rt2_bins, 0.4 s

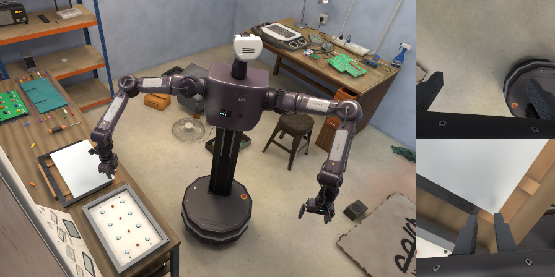R 359 -573 828, 0 0 -100, -100 9 0, 22. L 439 455 897, 0 0 -100, 0 -100 0, 110. Base. Camera 1250 16 2069, -72 -8 -69, -17 98 7

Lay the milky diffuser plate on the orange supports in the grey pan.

0 128 128 128 128 128 128 205 128 128 128 128 128 128 0 120 147 86
